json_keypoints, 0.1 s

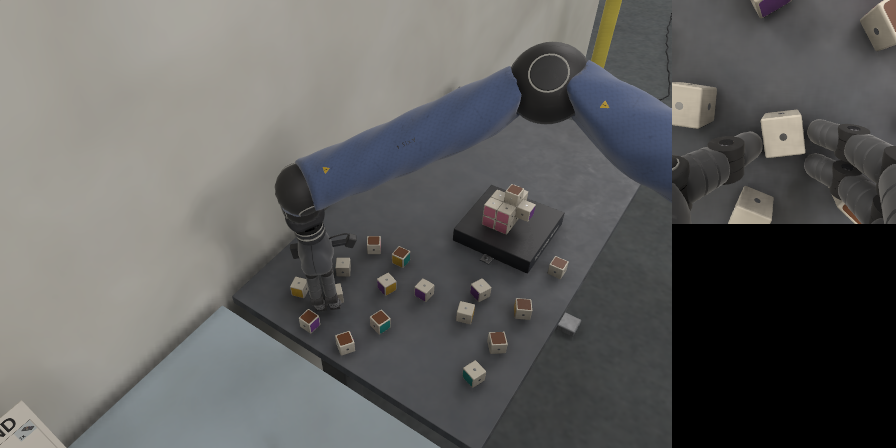R 878 116 31, -7 -9 -99, -77 63 0, 35, tips 0 -29 176, 15 28 178, -15 29 178. Base. Camera 199 557 1013, 59 -41 -70, -64 -77 -8
{"arm": {"points": [886.6, 126.3, 150.0, 899.7, 98.4, 30.8, 856.8, 133.6, 30.7], "thumb": [0.0, -29.5, 176.1], "index": [15.2, 28.5, 177.6], "middle": [-15.2, 28.6, 177.8]}, "base": [0.0, 0.0, 0.000]}

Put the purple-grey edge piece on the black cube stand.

{"arm": {"points": [886.9, 125.6, 148.3, 896.5, 100.8, 29.0, 860.9, 130.1, 29.0], "thumb": [0.0, -26.7, 176.3], "index": [15.2, 21.9, 177.8], "middle": [-15.2, 24.2, 177.8]}}
